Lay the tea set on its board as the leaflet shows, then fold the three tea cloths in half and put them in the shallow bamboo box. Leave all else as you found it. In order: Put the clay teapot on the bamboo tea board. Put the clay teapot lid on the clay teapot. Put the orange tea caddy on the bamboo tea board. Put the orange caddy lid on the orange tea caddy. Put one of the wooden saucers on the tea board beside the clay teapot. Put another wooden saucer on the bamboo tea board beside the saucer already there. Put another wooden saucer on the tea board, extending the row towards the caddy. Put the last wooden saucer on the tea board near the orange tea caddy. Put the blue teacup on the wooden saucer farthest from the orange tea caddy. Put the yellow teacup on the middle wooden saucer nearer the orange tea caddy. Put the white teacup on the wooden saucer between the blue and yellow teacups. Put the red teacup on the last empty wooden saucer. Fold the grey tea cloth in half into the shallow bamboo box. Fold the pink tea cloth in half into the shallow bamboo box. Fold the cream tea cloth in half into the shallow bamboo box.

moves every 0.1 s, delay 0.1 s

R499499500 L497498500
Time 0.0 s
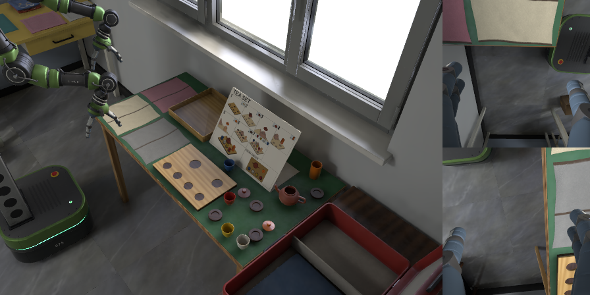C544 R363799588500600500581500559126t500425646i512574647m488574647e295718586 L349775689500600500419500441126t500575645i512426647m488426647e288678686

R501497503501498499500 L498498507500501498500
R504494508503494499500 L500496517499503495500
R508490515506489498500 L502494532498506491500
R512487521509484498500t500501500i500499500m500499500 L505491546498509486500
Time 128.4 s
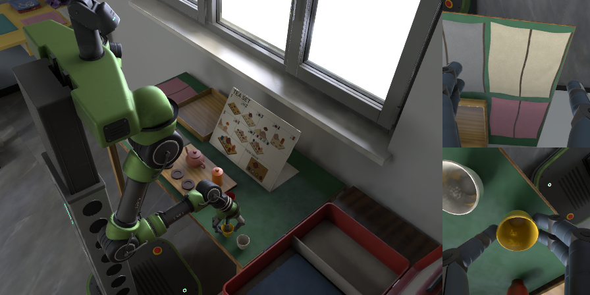C544 R502828473500600500400500498040t500471645i512528646m488529647e415772422 L366782646500600500435500576126t500575645i512426647m488426647e383778565

Ri500494499
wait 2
R500489499
R500478499
R499462501500499500500
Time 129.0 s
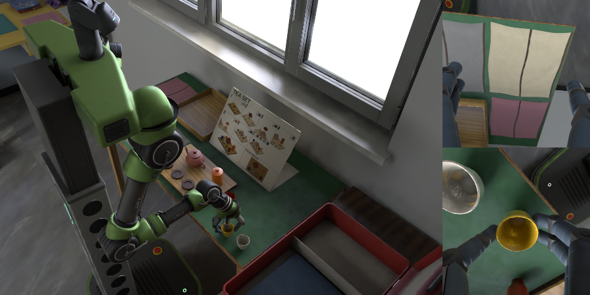C544 R502825473500600500400500498040t500471645i512528646m488529646e415772422 L366782646500600500435500576126t500575645i512426647m488426647e383778565

R496454504
R489455515500498500500
R481464526500498500500
R473478537500497500500
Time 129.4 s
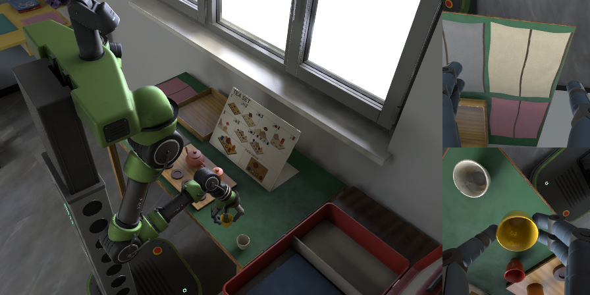C544 R500811477500600500400500496040t500471645i512528646m488529646e420773420 L366782646500600500435500576126t500575645i512426647m488426647e383778565

R469489543500497500500
R467495547500497500500
R466498547500497501500
R466498548500497501500
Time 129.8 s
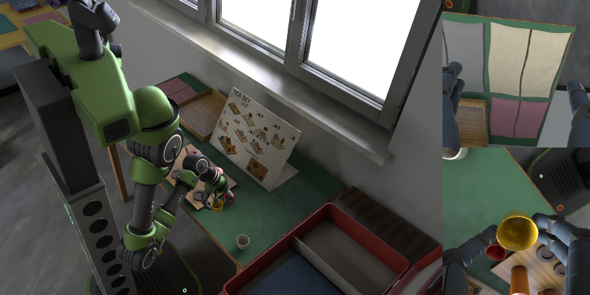C544 R491808490501600499400501493039t500471645i512528646m488529646e431775416 L366782646500600500435500576126t500575645i512426647m488426647e383778565

R466498548500497501500
R466498548
R466498547500497501500
R466498546501497501500
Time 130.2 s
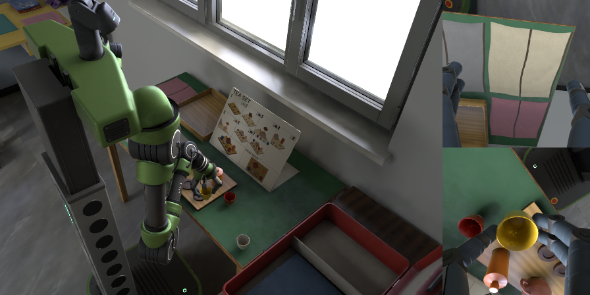C544 R479808506500600499400500491039t500471645i512528646m488529646e445779422 L366782646500600500435500576126t500575645i512426647m488426647e383778565

R466498546501497501500
R467498545501497500500
R468498544
R471503540500497501500
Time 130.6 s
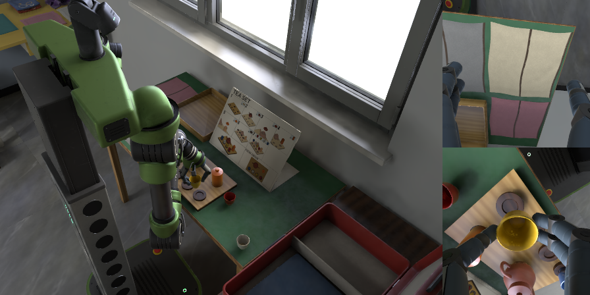C544 R467807523501600500401501487039t500471645i512528646m488529646e451782440 L366782646500600500435500576126t500575645i512426647m488426647e384778565

R475510535
R483520524
R491526514
R497524505
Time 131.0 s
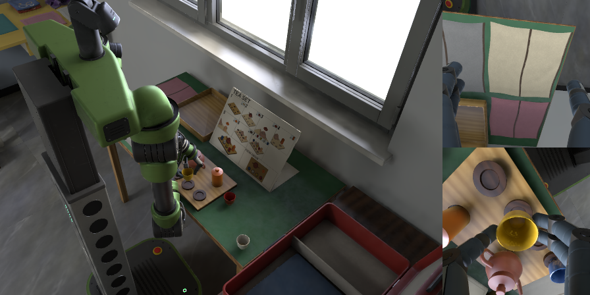C544 R460812532500600499401500485039t500471645i512528646m488529646e450783448 L366782646500600500435500576126t500575645i512426647m488426647e384778565

R499518501
R500510499
hold
hold
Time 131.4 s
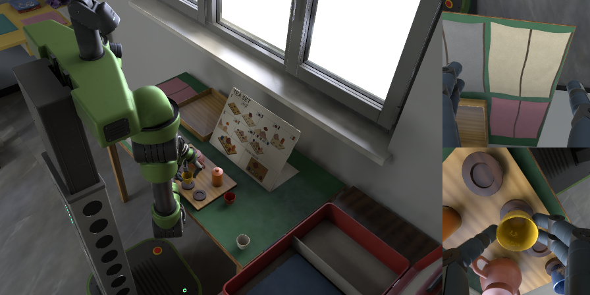C544 R460817533500600499401499485039t500471645i512528646m488529646e451783447 L366782646500600500435500576126t500575645i512426647m488426647e383778565

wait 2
R500500498
R499503498501499499500
R499505499
R499506499
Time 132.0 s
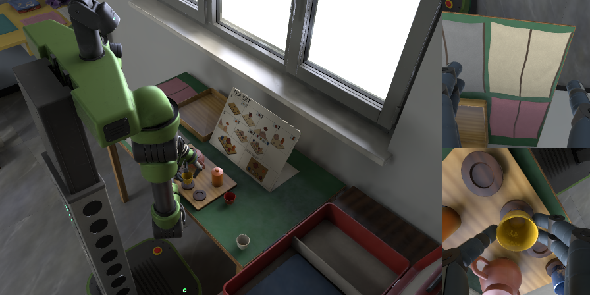C544 R460818533500600500401500484039t500471645i512528646m488529646e451783446 L366782646500600500435500576126t500575645i512426647m488426647e383778565

R500506499
R500505499
R500505499
R500504499
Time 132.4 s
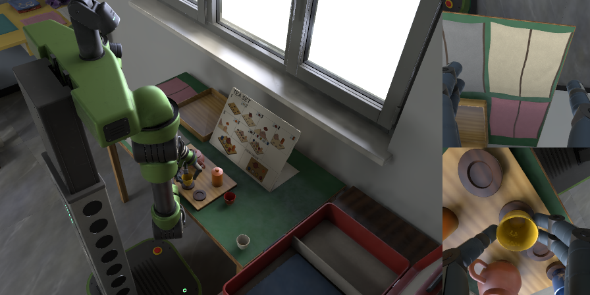C544 R460820533500600500401500484039t500471645i512528646m488529646e451783446 L366782646500600500435500576126t500575645i512426647m488426647e383778565

R500504499
R500503499
R499503499
R499503498
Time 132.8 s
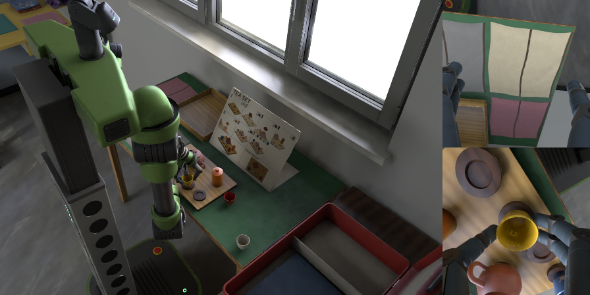C544 R460821533500600500401500484039t500471645i512528646m488529646e451783446 L366782646500600500435500576126t500575645i512426647m488426647e383778565

R499503498
hold
R500499499
hold
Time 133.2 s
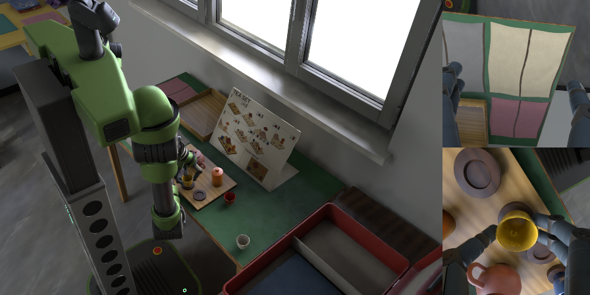C544 R460822533500600500401500484039t500471645i512527646m488528646e451782446 L366782646500600500435500576126t500575645i512426647m488426647e384778565

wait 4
Rt500505499i500496499m500495499
Rt500501500i500499500m500499500
Rt500499500i500501500m500501500
Rt500498500i500503500m500502500
Rt500497500i500504500m500504500
Rt500495500i500506500m500505500
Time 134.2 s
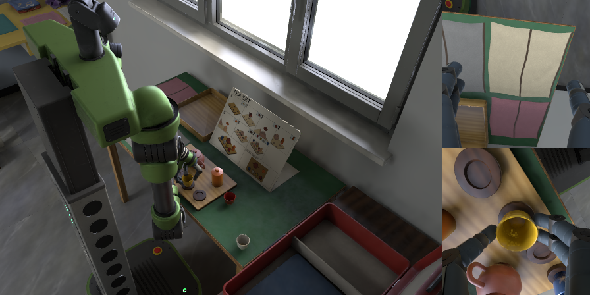C544 R460822533500600500401500484044t500469645i512529646m488530646e451783446 L366782646500600500435500576126t500575645i512426647m488426647e383778565

Rt500490500i500511500m500510500
hold
hold
hold
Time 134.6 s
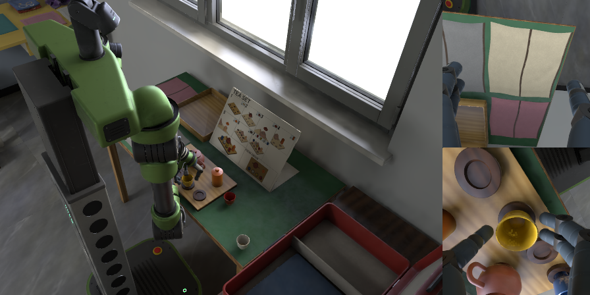C544 R460822533500600500401500484062t500460645i512539647m488539646e451783446 L366782646500600500435500576126t500575645i512426647m488426647e383778565

hold
hold
R500493498
R499484498
R500472498
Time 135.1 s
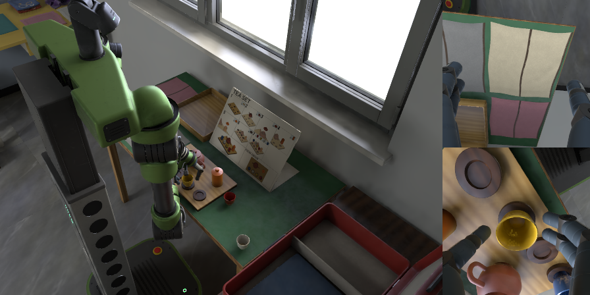C544 R460820533500600500401500484065t500459645i512541646m488540646e451783446 L366782646500600500435500576126t500575645i512426647m488426647e383778565

R501465496
R509466487500502500500
R518471476500504500500
R528483465500506500500
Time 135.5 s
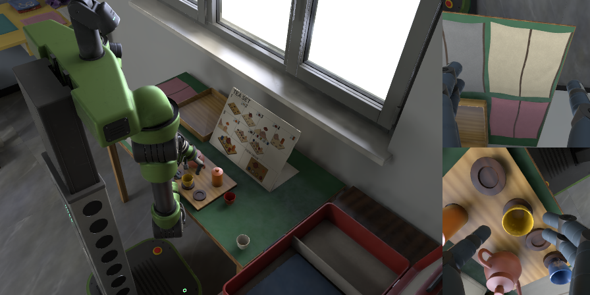C544 R462809530500600500401500486065t500459645i512541646m488540646e451783446 L366782646500600500435500576126t500575645i512426647m488426647e383778565

R534492458500507500500
R538500453500507500500
R540502451500508500500
R540503451500508500500
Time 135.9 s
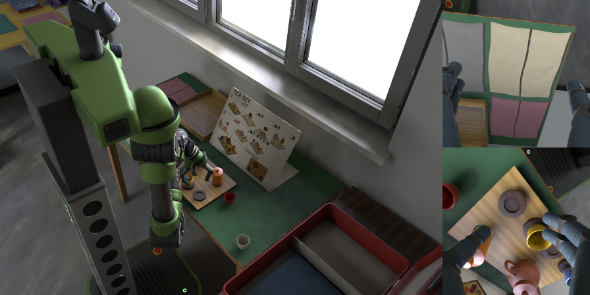C544 R474808516499600500400500494065t500459645i512541646m488540646e449781434 L366782646500600500435500576126t500575645i512426647m488426647e383778565

R541503451500508499500
R541503451500508499500
R541503450500508499500
R539502449499508499500
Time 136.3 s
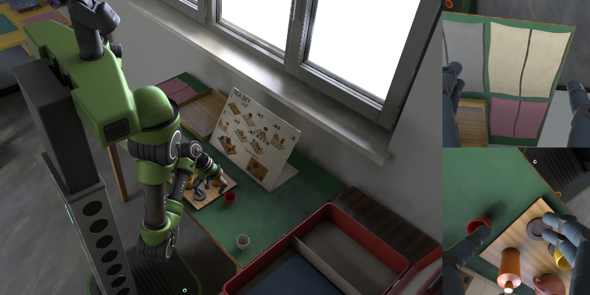C544 R486809502499600501400499502065t500459645i512541646m488540646e444780426 L366782646500600500435500576126t500575645i512426647m488426647e383778565

R538502448499509499500t500499500m500501500
R536501447499509499500
R535501446500509499500
R534501446500509499500
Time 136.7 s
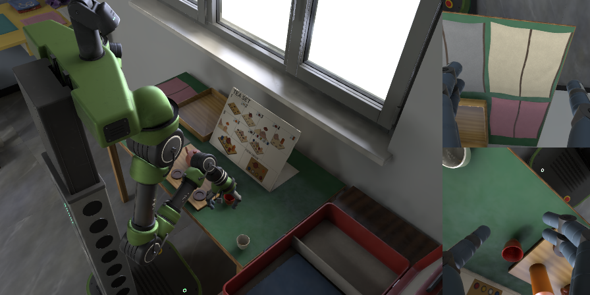C544 R501809484499600500401499513066t500458645i512541646m488541646e429777423 L366782646500600500435500576126t500575645i512426647m488426647e383778565

R534502446500509499500t500499500i500501500m500501500
R534503447500510499500
R532505450499509499500
R525510461499507499500
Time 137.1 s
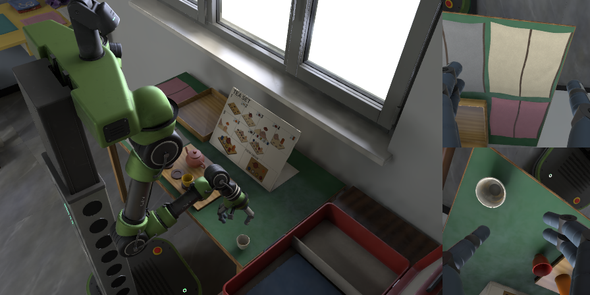C544 R512810467500600501403500523067t500457645i512541646m488542646e421776433 L366782646500600500435500576126t500575645i512426647m488426647e383778565

R515510476
hold
hold
R500501499500500500500
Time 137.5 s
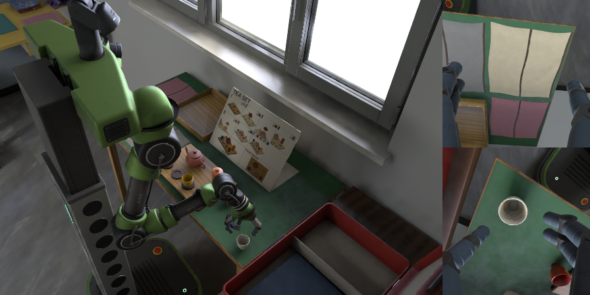C544 R516813461500600500404500526067t500457645i512541646m488542646e420777437 L366782646500600500435500576126t500575645i512426647m488426647e383778565

hold
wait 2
Rt500509500i500492500m500492500
Rt500512500i500488500m500488500
Rt500512500i500488500m500488500
